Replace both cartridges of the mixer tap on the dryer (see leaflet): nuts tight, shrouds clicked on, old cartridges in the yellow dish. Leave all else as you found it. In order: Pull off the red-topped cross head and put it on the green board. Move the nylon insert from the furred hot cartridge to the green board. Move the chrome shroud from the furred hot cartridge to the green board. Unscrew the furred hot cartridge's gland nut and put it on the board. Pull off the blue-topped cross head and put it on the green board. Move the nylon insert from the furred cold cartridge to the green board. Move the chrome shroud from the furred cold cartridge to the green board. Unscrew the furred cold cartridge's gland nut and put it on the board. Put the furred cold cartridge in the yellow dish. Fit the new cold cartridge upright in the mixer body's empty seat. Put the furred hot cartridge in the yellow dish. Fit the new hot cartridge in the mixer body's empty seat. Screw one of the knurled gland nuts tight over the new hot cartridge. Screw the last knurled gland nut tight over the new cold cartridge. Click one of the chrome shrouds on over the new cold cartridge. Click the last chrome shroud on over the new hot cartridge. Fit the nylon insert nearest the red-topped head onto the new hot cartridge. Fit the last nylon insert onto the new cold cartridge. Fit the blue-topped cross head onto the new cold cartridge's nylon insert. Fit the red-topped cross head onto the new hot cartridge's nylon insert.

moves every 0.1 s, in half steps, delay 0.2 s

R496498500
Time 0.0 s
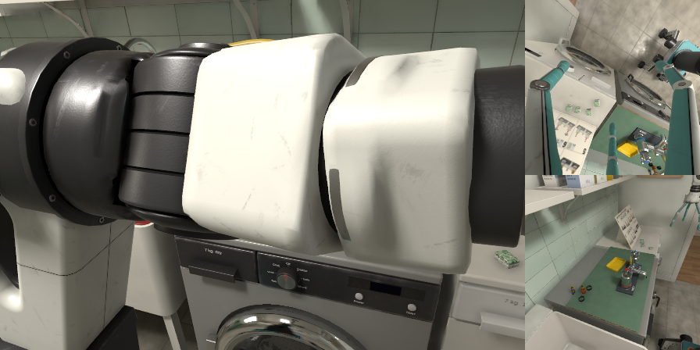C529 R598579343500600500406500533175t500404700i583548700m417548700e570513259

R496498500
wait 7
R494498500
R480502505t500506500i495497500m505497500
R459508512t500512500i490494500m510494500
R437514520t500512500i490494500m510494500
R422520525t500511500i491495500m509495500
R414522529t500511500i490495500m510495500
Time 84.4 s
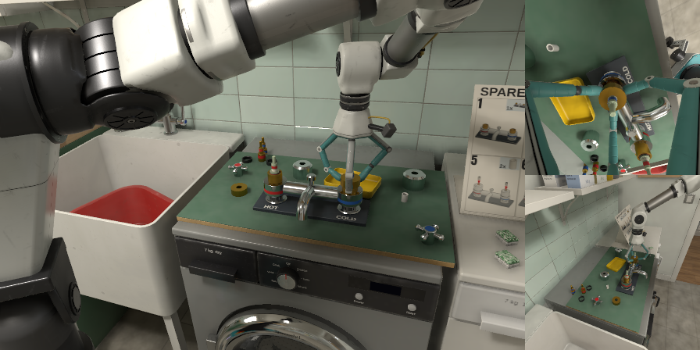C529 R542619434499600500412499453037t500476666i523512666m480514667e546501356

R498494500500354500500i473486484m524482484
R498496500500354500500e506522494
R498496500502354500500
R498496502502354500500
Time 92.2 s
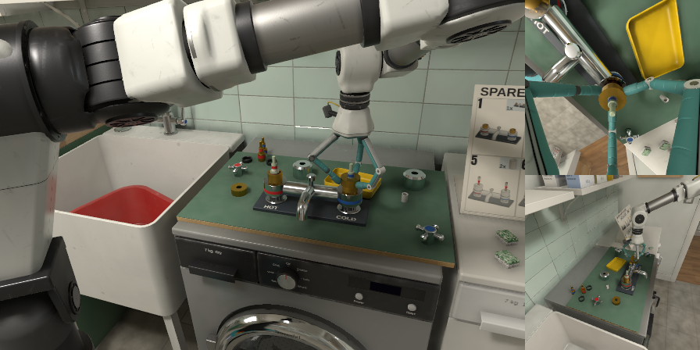C529 R542619434500600500596500527038t500475666i521514667m478513667e548509352

R496496500500404500500
R496496500500452500500
hold
hold
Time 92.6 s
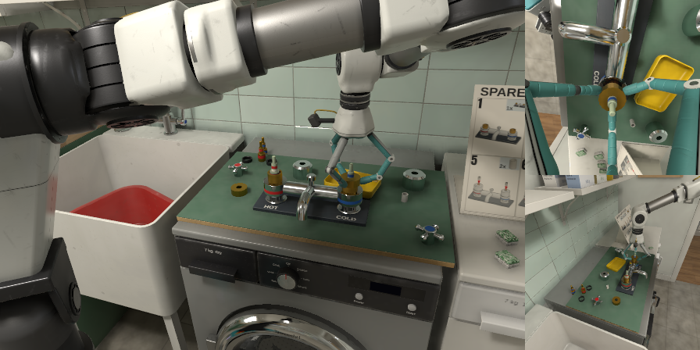C529 R542619434500600500561500579038t500475666i521514667m478512667e548510351

Rt500505498m510497496
Rt500504499i494496498m507497497
R496498500500504500500t500501499i498499499m503499499
R496498500500510500500t500499500i501500500m499500500
R498498500500522500500i501501500
R498498500500540500500t500498500i502501500m499501500
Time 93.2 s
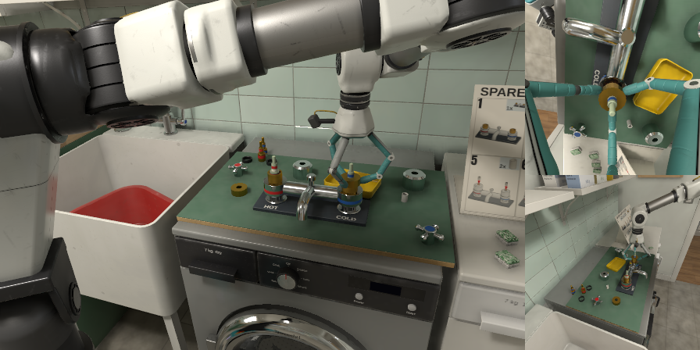C529 R542619434500600500561500579039t500474667i521514667m477513667e548510351

R498498498500576500500t500498500i502501500m498501500e502504506
R498498498498612500500t500497505i503502501m497501502
R498498498498636500500t500498504
R498498500500644498500t500499502i502501503m498501503e499494510
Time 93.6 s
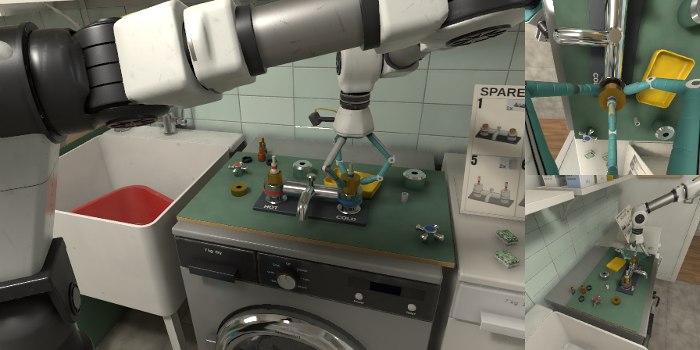C529 R542619434499600500583500556044t500471667i524515667m475515667e548510352

R498498500500644498500t500499499i502500502
R498496498500644500500
R498496498500646500500t500499500e500494506
R498496498500646500500
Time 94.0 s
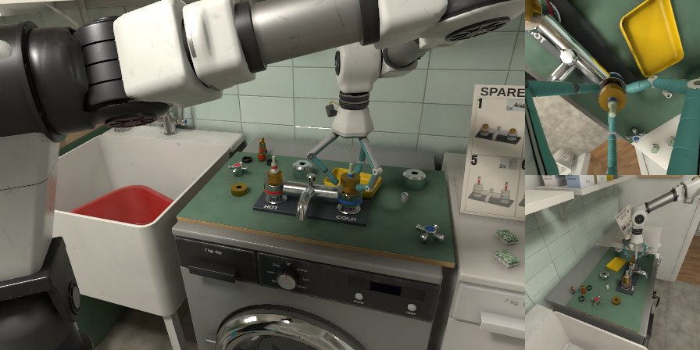C529 R542619434500600500596500472050t500469670i527516670m472515670e548508353

R498498500500646500500
R498498498500646500500e500494508
R498498500500646500500
R496496498500646500500
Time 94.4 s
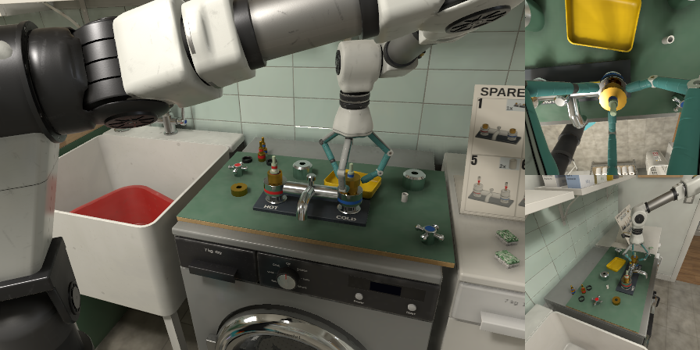C529 R542619434500600500538500408050t500469670i527516670m472515671e547506354

R498496498500646500500e497490510
R498498500500646498500
R498498500500646500500
R496498498500644500500e497488512
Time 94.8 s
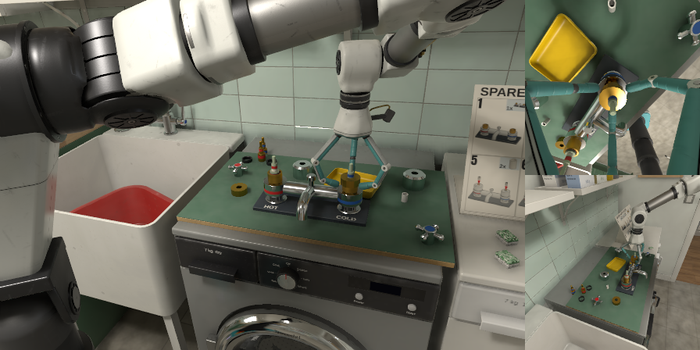C529 R542618434500600500451500413050t500469670i527516670m472515671e547503355

R496496500500644500500
R498498498500646500500e499494510
R498498498500646500500
R498498500500646500500
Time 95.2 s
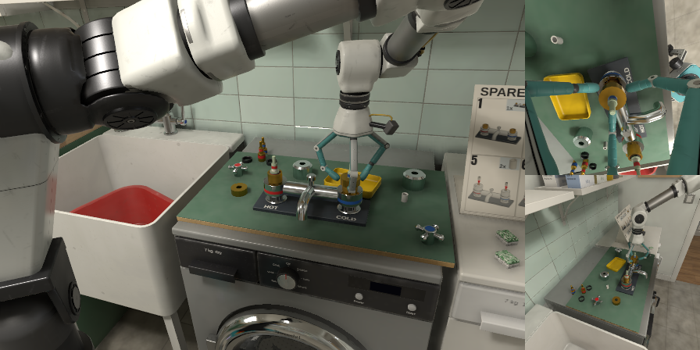C529 R542618434500600500401500483050t500469670i527516670m472515671e546500356

R498498500500646500500
R498498500500638500500e497488516
R498498498500596500500
hold
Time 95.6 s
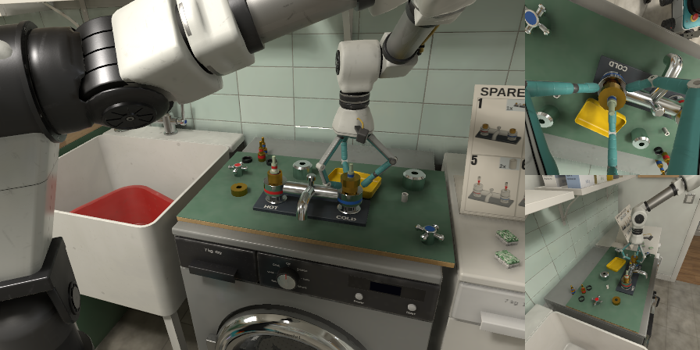C529 R542619434500600500426500567050t500469670i527516670m472515671e545496359

R498496498500514500500
hold
hold
R496498500500498500500t500503498i498498498m503499497
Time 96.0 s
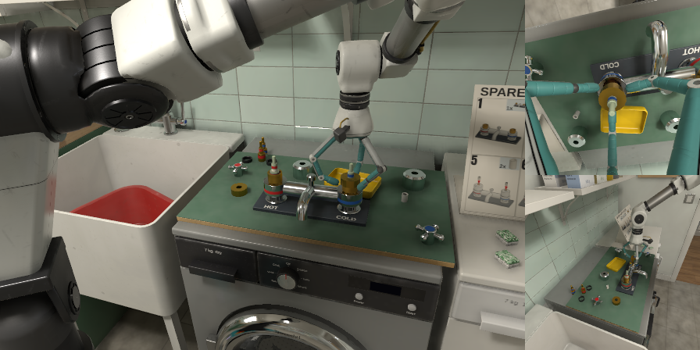C529 R542619434500600500450500587050t500469670i527516670m472515671e545496359

R496498500500496500500t500505498i496497498m505498497
R498498500500492500500t500505498
R498498500502488500500t500503499i496498499m503498499
R498498500502478500500t500501499i495497500m504497500
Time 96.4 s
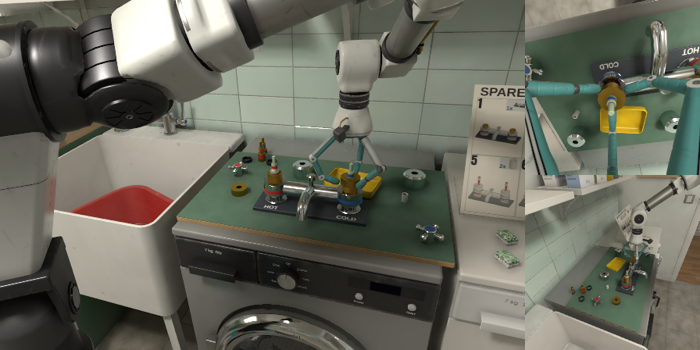C529 R542619434500600500448500586042t500472668i524513668m476514668e545496359

R498498500500464500500i499500500m500499500
R498498500500428500500t500504498i497498498m503499498
R498498500500390500500t500508496i494496496m507497496e508526493
R498496500500366500500t500510496i491494495m509496495
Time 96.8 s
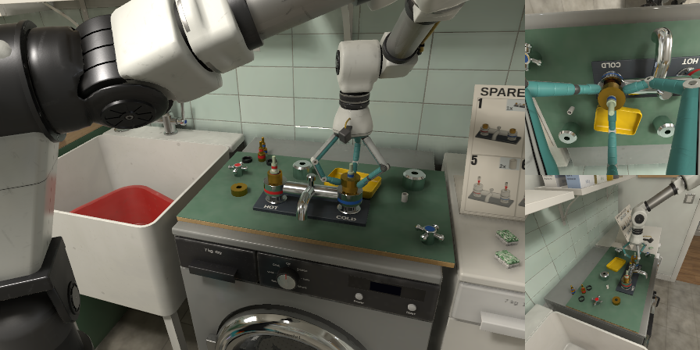C529 R542619434500600500430500572040t500472668i522513668m477513668e545496359

R498496500500356498500
R498496500500354498500t500508497m508495497e506524492
R496496500500354498500
R496496500500354500500t500507497
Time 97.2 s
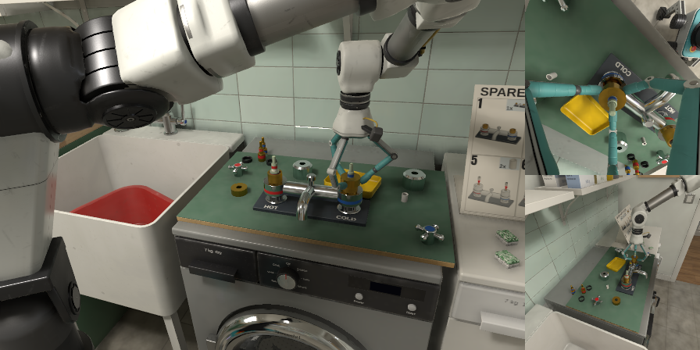C529 R542619434500600500400500495038t500474667i522513667m479513667e546500356

R498496500500354500500e506524494
R498496500500354500500
R498496500500354498500
R498496500500354498500e506522498
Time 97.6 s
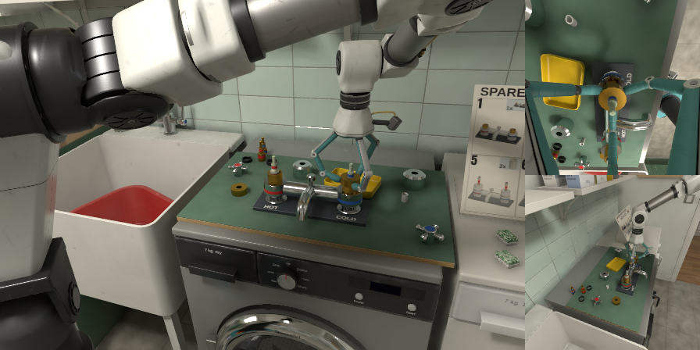C529 R542619434499600500442500419038t500474667i522513667m479513667e547503355

R496496502500354498500
R496496502500356500500
R496496500500356500500e504520498
R496496500500354500500
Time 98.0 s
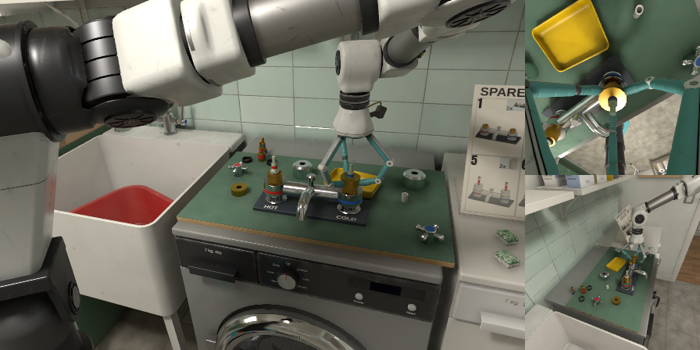C529 R542619434500600500527500404038t500475667i522514667m478513667e548506353

R496496502500354500500
R496496500500354500500e502514500
R496496502500354500500
R496496502500354500500e504518498
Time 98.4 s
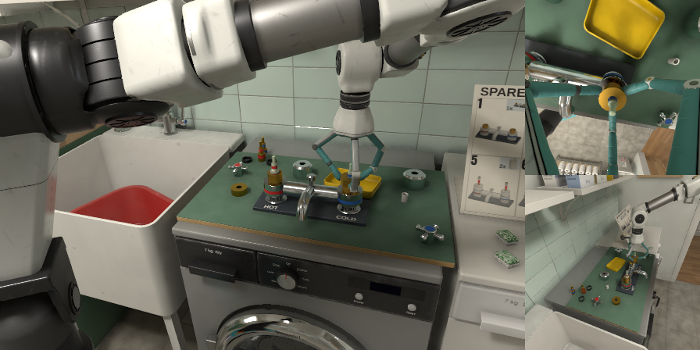C529 R542618434500600500592500461038t500475667i522514667m478513667e548508352

R496496500500354500500
R496496500500354500500
R496496500500362500500e502512500
R496496500500404500500i493493495m509496495
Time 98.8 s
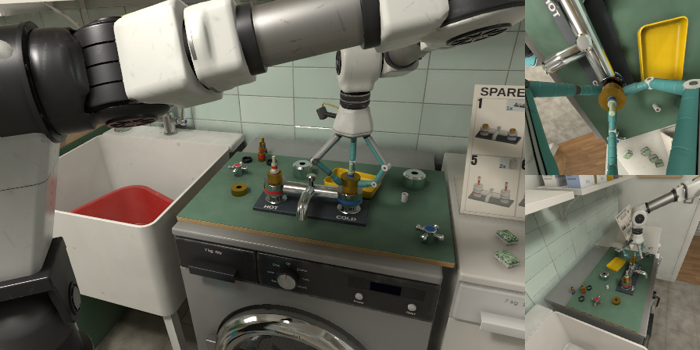C529 R542618434500600500588500548038t500475667i521513667m478513667e548510352

R496496500500452500500
hold
hold
hold
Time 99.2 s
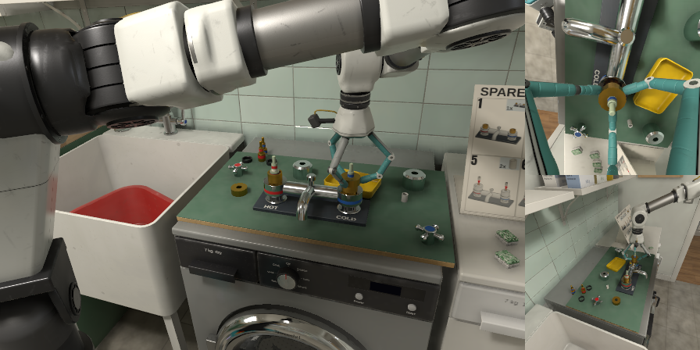C529 R542618434500600500560500580038t500474667i522513667m478513667e548511351

R496496500500504500500t500505498i494495497m507496497
R496496500500510500500t500502499i498498499m502499499
R496496500500522500500t500499500i501500500m499500500
R496496500500540500500t500499500i501501500m499500500
R496496500500578498500t500498500i502501500m499500500e502502506
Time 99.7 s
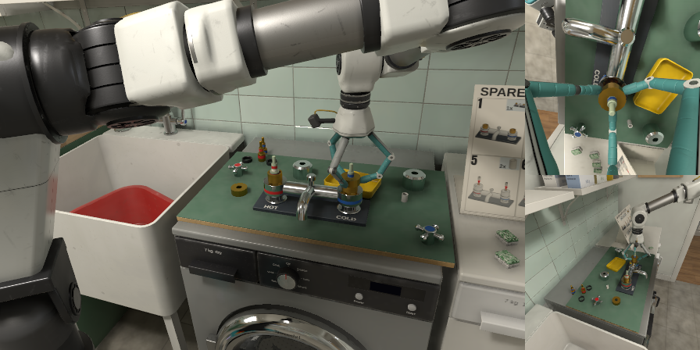C529 R542618434500600500563500578039t500474667i522513667m478514667e548510351

R498496498500612498500t500498500i502502500m498501500
R498498498500636500500t500496504i503502501m497501503
R498498498500644500500t500497503m497501503e500494508
R498498500500646500500i502501503
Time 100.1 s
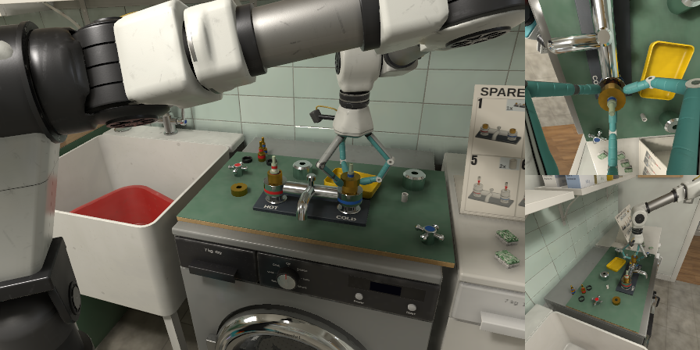C529 R542618434500600500593500538044t500471667i524514667m475515667e548509352

R498496500500646500500
R498496500500646500500e500494508
R498496498500646500500i501500500
R498498498500644500500
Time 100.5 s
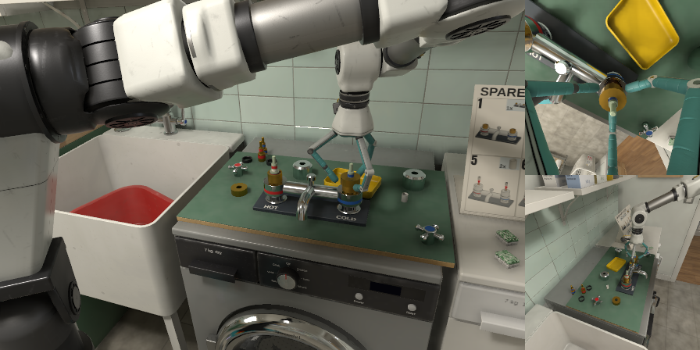C529 R542618434500600500587500451050t500469670i527516670m473516670e548507353

R498498498500644500500e500492508
R498496500500646500500
R498496500500646500500
R498496498500646500500e497490510
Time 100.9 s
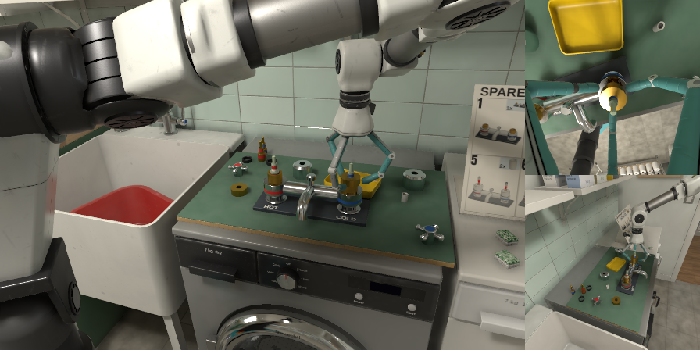C529 R542618434500600500517500401050t500469670i527516670m473516670e547505354

R498498498500646500500
R498498500500646500500e499494510
R498496500500646500500
R496496500500644500500
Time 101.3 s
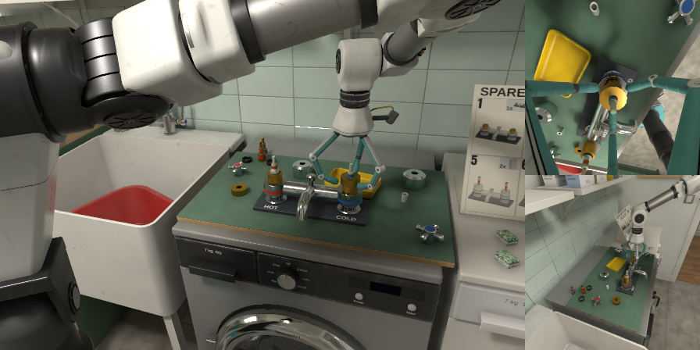C529 R542618434500600500433500426050t500469670i527516670m473516670e547502355

R496498498500644500500e497488512
R496498498500646500500
R498496500500646500500
R498496500500646500500e495486516
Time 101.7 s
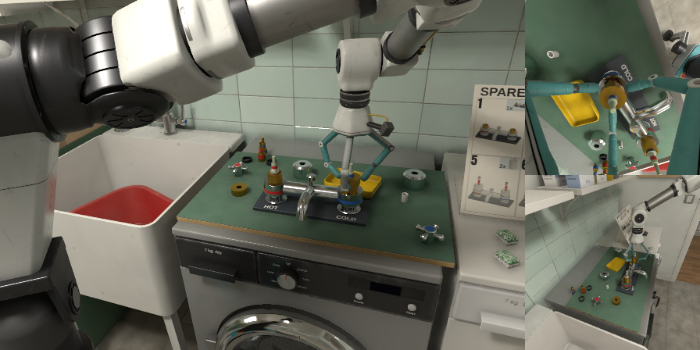C529 R542618434500600500400500506050t500469670i527516670m473516670e546499356

R498498498500638500500
R498498498500596500500
R498496498500548500500
hold
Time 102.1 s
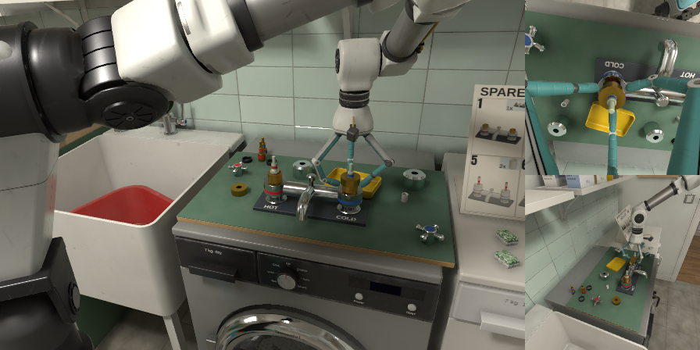C529 R542618434500600500440500580050t500469670i527516670m473516670e545495359

hold
hold
R498498500500498500500t500503497i497499497m502498497
R498498500500496500500t500505497i495498497m504497497
R498498498500492500500i496498498
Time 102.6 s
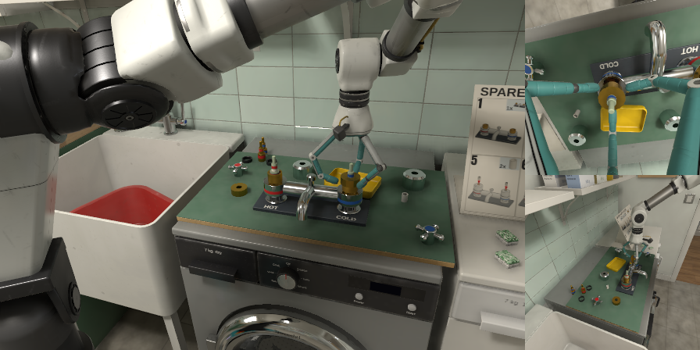C529 R542618434500600500450500587050t500469670i527516670m473516670e544495359

R498498498500488500500t500501500i496497500m504498500
R498496500500480500500i500499500m504498500
R498496500500464500500t500501500i499499500m501500500
R498498498500428500500t500507497i494496497m505497497e508522493
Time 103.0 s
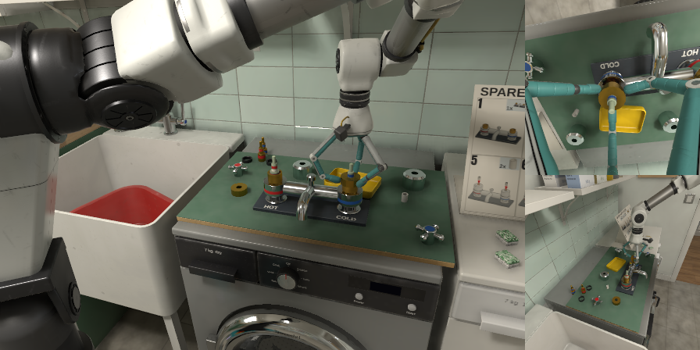C529 R542618434500600500445500584042t500472668i523514668m477513668e545495359

R496498498500390500500t500512494i488493494m510494494
R496496498500366500500t500514493i485491492m514492493
R498496500500356500500t500512494i487491493m514493493e509526491
R498494500500354500500
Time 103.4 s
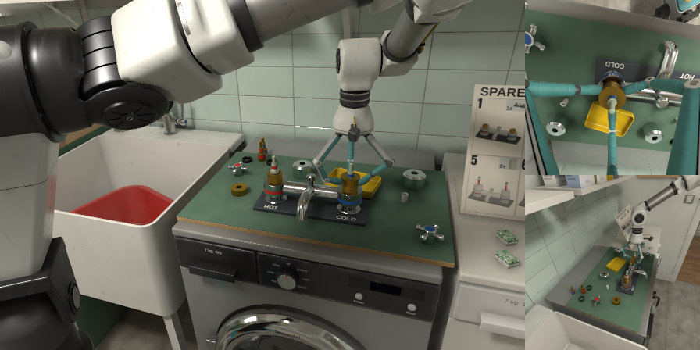C529 R542618434500600500413500549038t500475667i521513667m478512667e546498357

R498494500502354500500
R498494500502354500500e506524492
R498494500500354498500
R498494500500354498500
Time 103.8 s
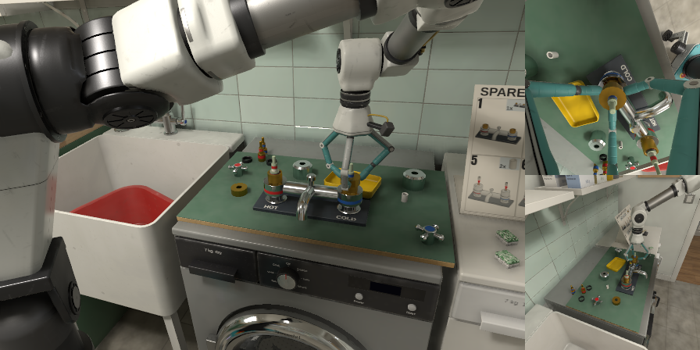C529 R542618434499600500407499462037t500475666i521514667m479512667e546501355

R498494500500354498500e504520494
R498494500500354500500
R498494500502354500500
R498492500500356500500e504518494
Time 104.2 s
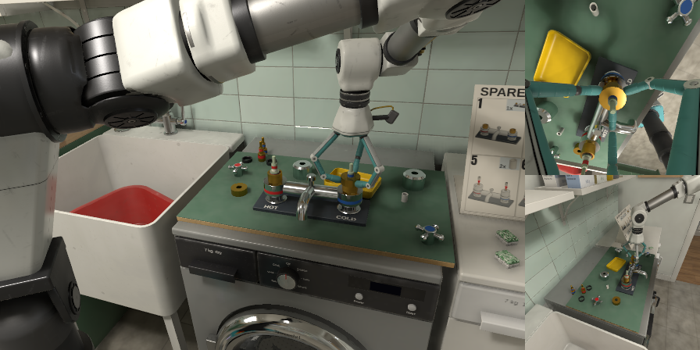C529 R542618434500600500472500404037t500475666i521514667m479512667e547504354

R498492500500356500500e504518494
R498492500500354500500e504520496
R498492500500354500500e504518496
R496492500500354500500e504516498
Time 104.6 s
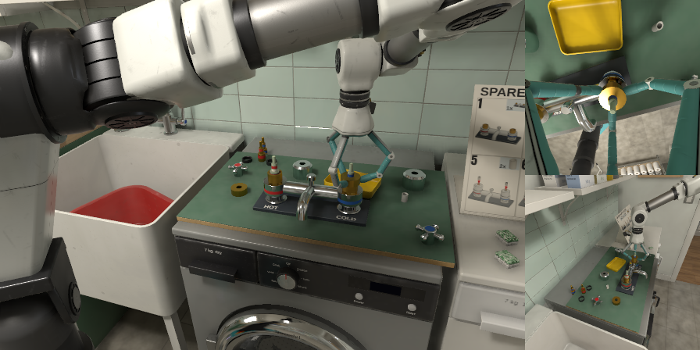C529 R542618434500600500557500418037t500475666i521514667m478512667e548507352

R496492502500354500500e504516498
R496492502500354500500e504516498
R496492500500354500500t500510495i488490492m515493492e502514500
R496494500500354500500e502514500
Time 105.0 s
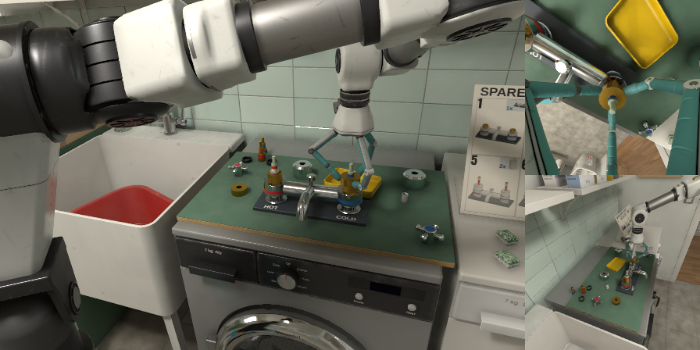C529 R542618434500600500600500494037t500475666i521514667m478512667e548509351

R498496500500362500500
R498496500500404500500
hold
R496498498498486500500
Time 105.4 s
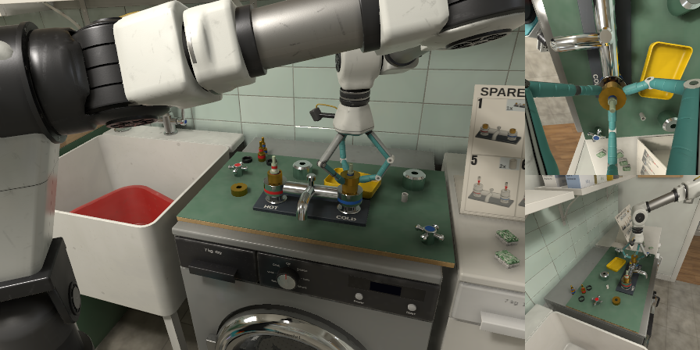C529 R542617434500600501569500572037t500475666i522513666m479512666e548511350

hold
hold
R498478498
R498456498
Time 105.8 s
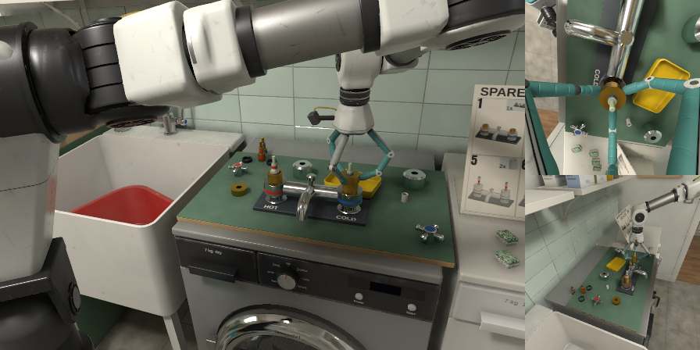C529 R542617434500600500560500580037t500475666i522513666m479512666e548511351

R498436498
R500428498500504500500e497494484
R512440495500518500500e497496484
R529458490500538500500e497496484
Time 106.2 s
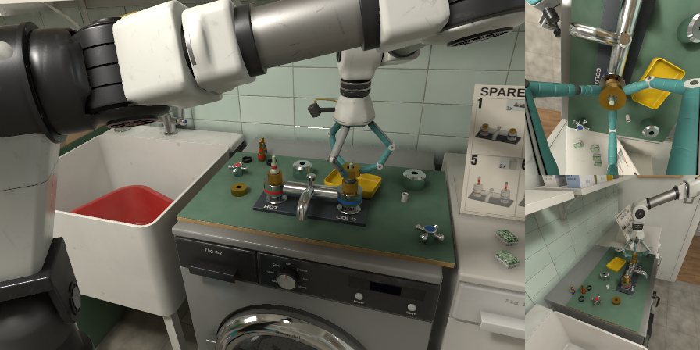C529 R542609434500600500560500580037t500475666i522513666m479512666e548509348

R551484481500566500500e497496488
R565502478500586500500
R568518476500598500500
R559526478500602500500
